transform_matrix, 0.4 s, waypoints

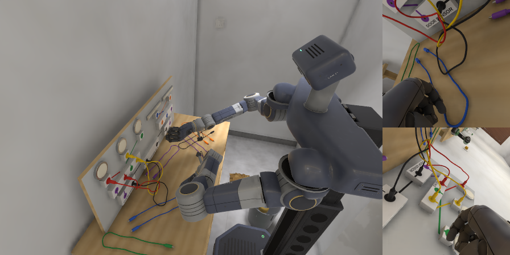R 595 -171 214, 100 5 -4, -5 100 0, 12, tips 18 28 107, 18 66 108, 6 43 74, -10 40 66, -21 39 60. L 418 44 26, -8 12 -99, -84 -54 0, 11, tips 18 -29 106, 18 -66 108, 6 -43 74, -10 -40 66, -22 -39 59. Base. Camera 302 626 878, 16 -79 -59, -98 -21 2
right matrix: -0.040 -0.045 0.998 0.595 -0.003 0.999 0.045 -0.171 -0.999 -0.001 -0.040 0.214; gripper: 0.012; thumb: 0.018 0.028 0.107; index: 0.018 0.066 0.108; middle: 0.006 0.043 0.074; ring: -0.010 0.040 0.066; little: -0.021 0.039 0.060
left matrix: 0.534 -0.842 -0.080 0.418 -0.833 -0.540 0.118 0.044 -0.142 0.004 -0.990 0.026; gripper: 0.011; thumb: 0.018 -0.029 0.106; index: 0.018 -0.066 0.108; middle: 0.006 -0.043 0.074; ring: -0.010 -0.040 0.066; little: -0.022 -0.039 0.059
base: 0.000 0.000 0.000

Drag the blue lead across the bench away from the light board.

right matrix: -0.040 -0.045 0.998 0.595 -0.003 0.999 0.045 -0.171 -0.999 -0.001 -0.040 0.215; gripper: 0.011; index: 0.017 0.065 0.108; middle: 0.006 0.044 0.074; ring: -0.010 0.040 0.067
left matrix: 0.534 -0.842 -0.080 0.419 -0.834 -0.539 0.118 0.044 -0.142 0.004 -0.990 -0.005; gripper: 0.005; thumb: 0.018 -0.033 0.106; index: 0.018 -0.061 0.108; ring: -0.010 -0.040 0.065; little: -0.021 -0.039 0.058
